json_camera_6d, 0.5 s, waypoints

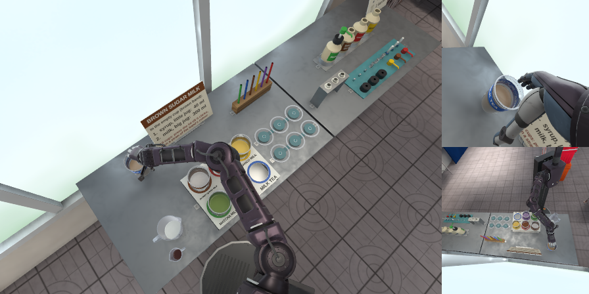R -328 64 1050, -1 38 92, -86 -48 19, 81, tips 13 -18 99, 18 97 99, 3 98 101, -11 98 98, -23 94 81. Base. Camera 1186, 2 -38 -93
{"arm": {"position": [-0.328, 0.064, 1.050], "rotation": [-0.511, 0.791, -0.336, -0.860, -0.476, 0.187], "gripper": 0.081, "thumb": [0.013, -0.018, 0.099], "index": [0.018, 0.097, 0.099], "middle": [0.003, 0.098, 0.101], "ring": [-0.011, 0.098, 0.098], "little": [-0.023, 0.094, 0.081]}, "base": [0.000, 0.000, 0.000]}

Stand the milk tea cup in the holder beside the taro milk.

{"arm": {"position": [-0.375, 0.054, 1.055], "rotation": [-0.577, 0.753, -0.317, -0.816, -0.541, 0.202], "gripper": 0.081, "thumb": [0.013, -0.018, 0.099], "index": [0.018, 0.098, 0.099], "middle": [0.003, 0.097, 0.101], "ring": [-0.011, 0.098, 0.098], "little": [-0.024, 0.096, 0.080]}, "base": [0.000, 0.000, 0.000]}
